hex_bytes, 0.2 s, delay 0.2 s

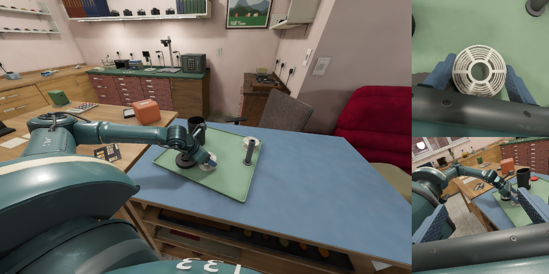R 235 130 56, -79 7 61, 62 8 78, 110. L 10 419 428, 49 80 36, 57 1 -82, 74. Base. Camera 1321, 0 58 81, 100 0 0

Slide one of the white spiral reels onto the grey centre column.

8008008008008008000008E68117068008008005AC800800800
